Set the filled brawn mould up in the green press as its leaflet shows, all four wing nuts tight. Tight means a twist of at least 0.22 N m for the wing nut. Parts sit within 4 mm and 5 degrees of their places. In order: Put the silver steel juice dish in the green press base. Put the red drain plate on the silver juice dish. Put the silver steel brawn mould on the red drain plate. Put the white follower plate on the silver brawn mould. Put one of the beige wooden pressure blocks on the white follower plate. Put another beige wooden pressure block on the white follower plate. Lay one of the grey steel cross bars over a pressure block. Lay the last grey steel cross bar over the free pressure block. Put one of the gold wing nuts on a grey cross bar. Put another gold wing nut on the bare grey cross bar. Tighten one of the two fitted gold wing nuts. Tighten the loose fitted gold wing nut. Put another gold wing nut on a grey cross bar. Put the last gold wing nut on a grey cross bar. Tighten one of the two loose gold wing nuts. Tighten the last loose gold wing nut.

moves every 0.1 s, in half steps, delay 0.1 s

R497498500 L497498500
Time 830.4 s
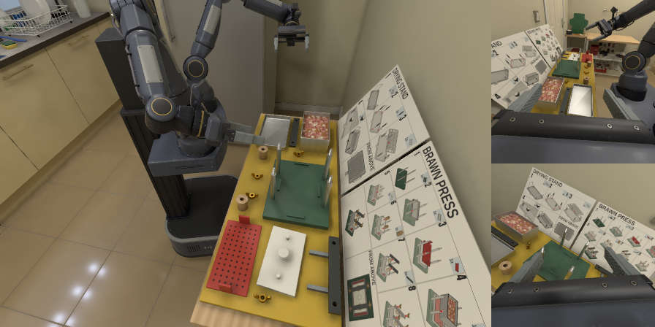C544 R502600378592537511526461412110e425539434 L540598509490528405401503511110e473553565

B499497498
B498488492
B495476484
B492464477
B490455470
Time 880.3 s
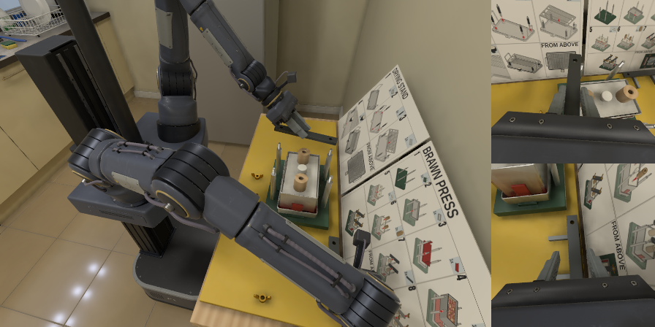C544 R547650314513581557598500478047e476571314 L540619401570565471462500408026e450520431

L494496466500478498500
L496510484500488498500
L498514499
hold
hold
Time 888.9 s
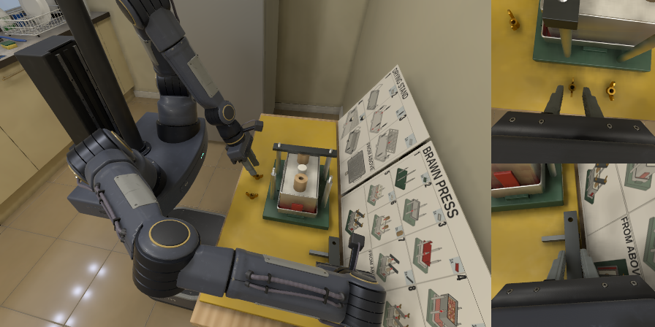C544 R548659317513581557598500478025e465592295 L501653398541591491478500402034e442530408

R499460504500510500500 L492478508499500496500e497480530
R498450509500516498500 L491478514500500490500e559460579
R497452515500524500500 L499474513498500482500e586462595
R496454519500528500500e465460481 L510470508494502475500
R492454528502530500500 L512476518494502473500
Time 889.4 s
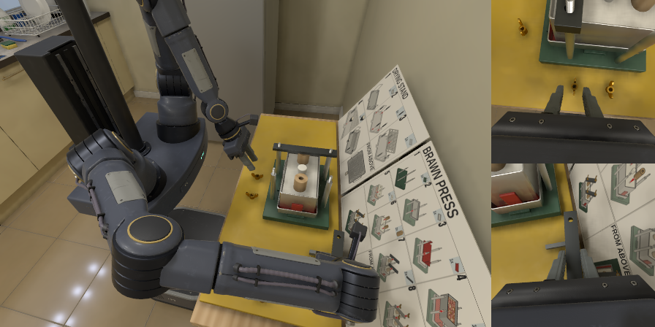C544 R548650318520581555594500465025e460584292 L500648400548587490478501402034e449523421

R489452533502534500500 L514482524493502471500
R489456540500536500500 L516490525494500473500e546512506
R488458544500538500500 L515494521493500477500e548516503
R488462544500536500500 L508496515495500487500e529510501
R486462544500536500500 Le512504499
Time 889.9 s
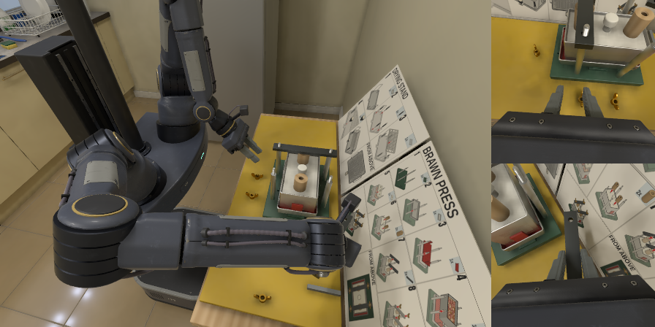C544 R546639328537581545578500437025e450568291 L504644405567572485478500403034e460524427

R486462546500536500500 L499498502
R486466546500536500500
R485468549500536500500
R485468549500536502500e500414582
R485468549500536502500e503414600
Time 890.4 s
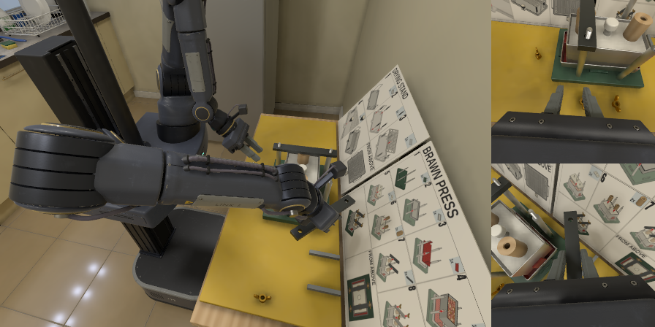C544 R543631340551581530552500414025e446547303 L505644405569571484478500403034e462525427

R484470547500536500500e500422609
R483474543500532500500e498432615
R486476536500526500500e497446613
R487478532500524500500e496458614
R487478534498526500500e491466619
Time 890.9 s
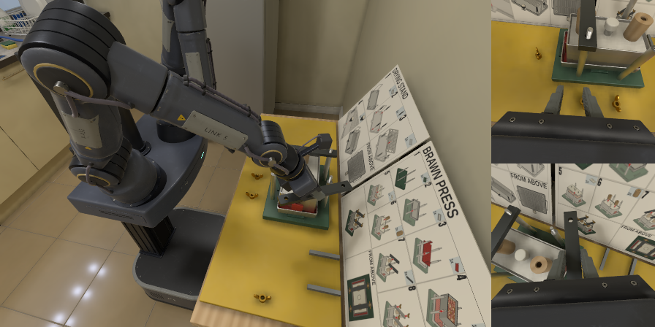C544 R539624351557581514523501403025e446527332 L505644406569571484478500403034e462525426

R486478536498528500500e488474624
R484478539500530500500e484482633
R485478540500532498500e477494649
R483480543498532499500e474510654
R483488541498530500500e476526651
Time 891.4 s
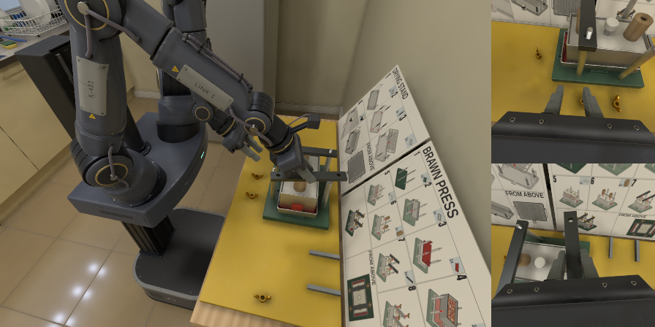C544 R536619361558581498495501400025e442521367 L505644406569571484478500403034e462525427

R487498532500524500500e484534625
R494508518500512498500e498528570
R497514503e507514523
Re507506503
R498500500500500500500
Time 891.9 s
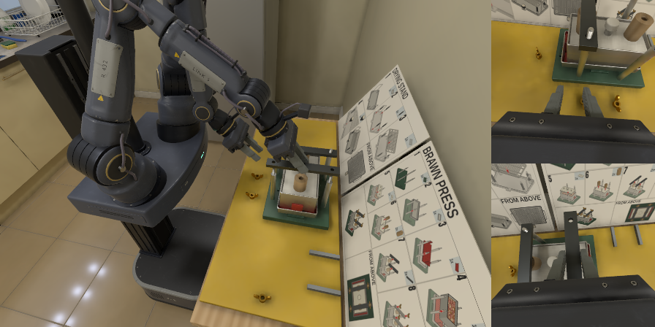C544 R534620367557581488478501402025e439527393 L505644406569571484477500403034e462525427

hold
R498496500
hold
hold
R498496499
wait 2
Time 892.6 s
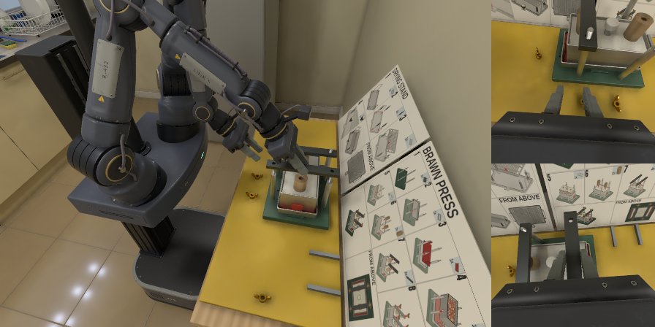C544 R534620367557581488478501402025e439527393 L505644406569571484478500403034e462525427

R498498500
hold
L498500499
R498500500 L492508494e510508491
R499506502498502500500 L487516487e525518482
R500514502 L483526479e534528471
R499520502 L480532476e537536463
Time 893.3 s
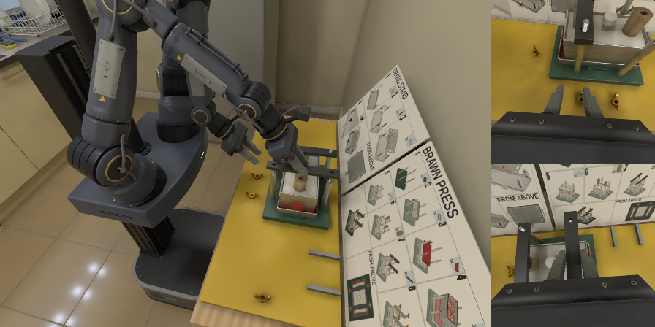C544 R534622367557581487477500403025e440528394 L503646404569571484478500403034e464527425

R496522499e516506498 L480530478e529534465
R496522499e516508500 L483522481e523526474
R498518500e514508499 L490512490
R498514500e512506499
Re506504501
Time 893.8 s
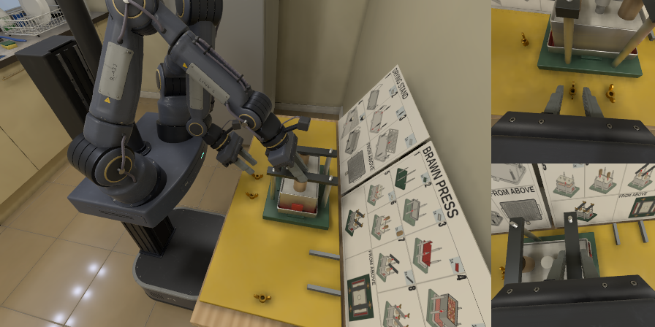C544 R534628367557581487477500403026e444529394 L499653399569571484478500403034e471534417

hold
hold
hold
hold
R496502501500500500514
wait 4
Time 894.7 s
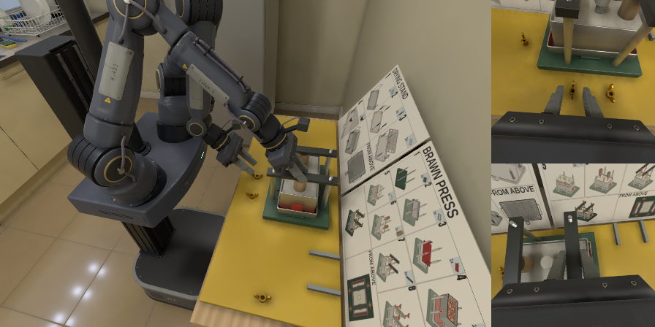C544 R534629367557581486477500403025e444530394 L499653399569571484478500403034e471534417

R500500500
R500498500 L498500500
R492486502500494500500e491494498 L504510499e520512499
R486472503500488502500e478486493 L508520498502502500500e541528499
R482470500501480504500e477474464 L510526498e551536498
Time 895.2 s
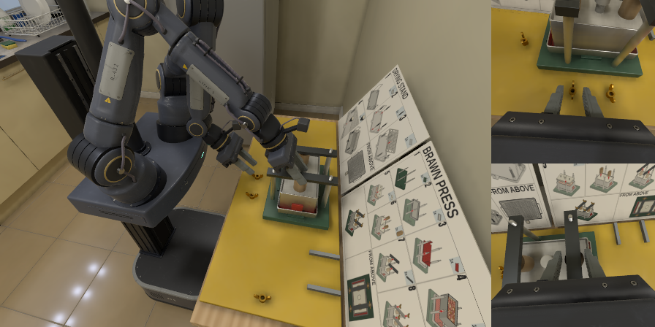C544 R534628367557581487479500402040e444529394 L500653399569571484477500403034e472535417

R480476494501470506500e486464429 L510528498e551540498
R478484487501464506500e493466409 L509528496e545538500
R479490480499464506500e497472406 L510524498500500500466e537534500
R480496478499464506500e502482413 L504514499e521520501
R480500478499462506494e506490419
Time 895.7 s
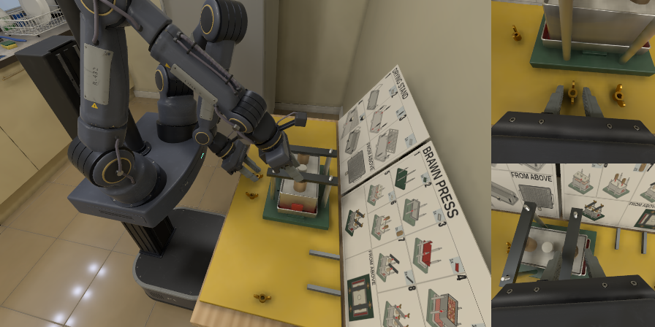C544 R529623365554584503506500400040e440521376 L503661398569571484477501403034e484545416

R482504475498464509500e507496431
R482506477497464507500e509500440
R482508475497464507500
R484510475497464507500
R484510477497464507500
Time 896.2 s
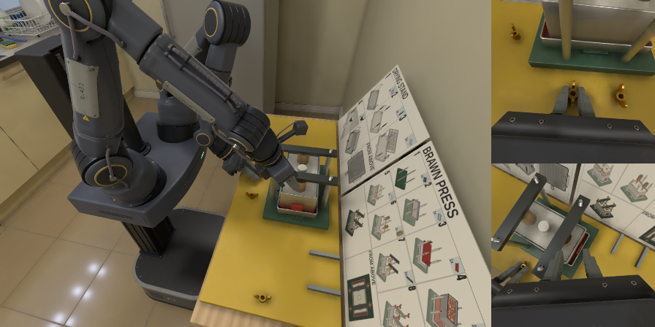C544 R524625358544588519540500408034e441520357 L503662398569571484477501403016e485546416

R484510475497464507500
R484510475495464505500
R484510477495464505500
R484512475495462505500
R483514473495464505500
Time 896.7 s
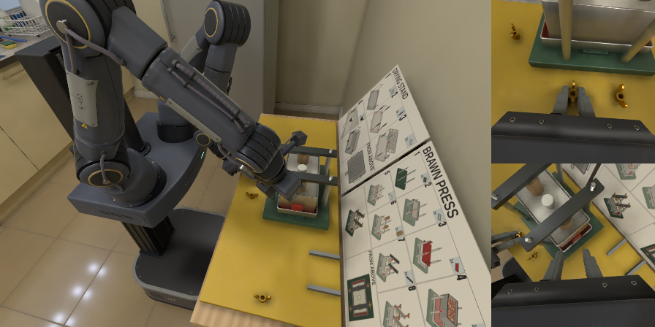C544 R520628351531591529569500428034e445522349 L503662398569571484477501403016e485546416

R486512475495464505500
R486512475495464503500
R486512475495464503500
R485514473493464504500
R486514475492464502500
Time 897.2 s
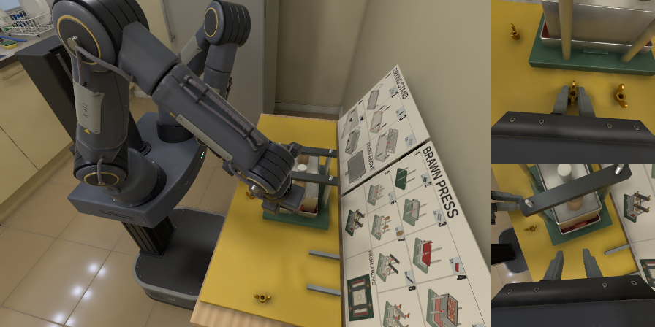C544 R516632344516593533590500456034e450526344 L503662398569571484477501403016e485546416

R486514475494464501500
R487512472494464501500
R487512472492464502500
R487514472492464500500
R487514472492464500500
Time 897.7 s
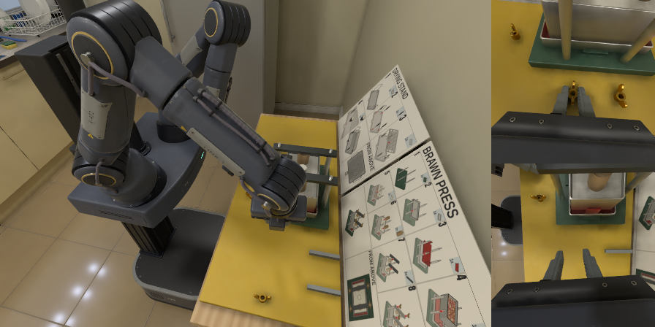C544 R513636336503595530599500489034e455529340 L503662398569571484477501403016e485546416

R487514472492464500500
R487514472494464499500
R487514472494464499500
R489514472493464497500
R489514472493464497500
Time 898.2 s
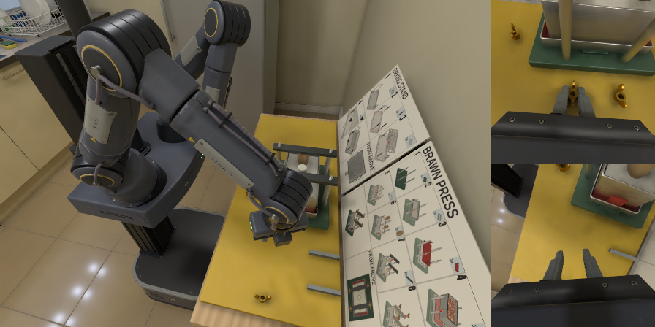C544 R510640328494597523597500524034e458532337 L503662398569571484477501403016e485546416

R489512472493464497500
R489514472493464496500
R490514474493464496500
R490514474493464496500
R491512471495464495500
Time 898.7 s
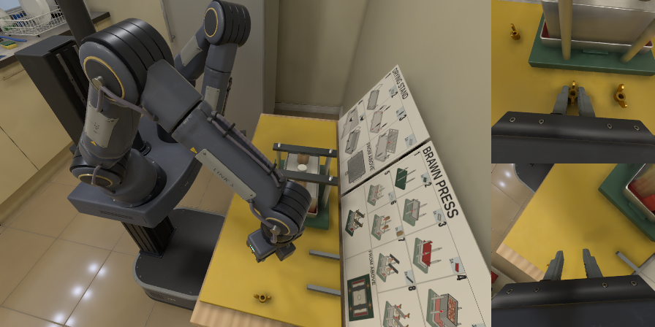C544 R507644320491599514583500556034e459534334 L503662398569571484477501403016e485546416

R491512471495464495500
R491514471495466495500
R490514474495464495500
R490514474495464495500
R492512473496464493500
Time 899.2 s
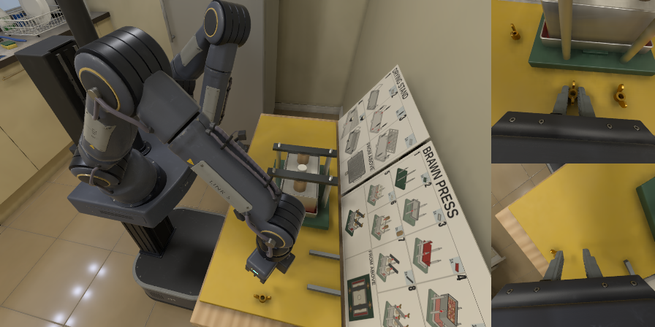C544 R505649312492599506559500580034e458535330 L503662398569571484477501403016e485546416

R493512471496464493500
R492512473496464493500
R492514475496464493500
R492512475499466494500
R493512477499470494500
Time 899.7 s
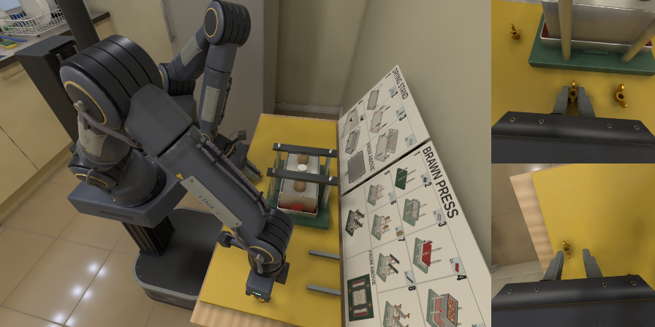C544 R503653304497600501528500596034e456536325 L503662398569571484477501403016e485546416

R495506487499480496500
hold
hold
R500498502
R500500502 L499498502
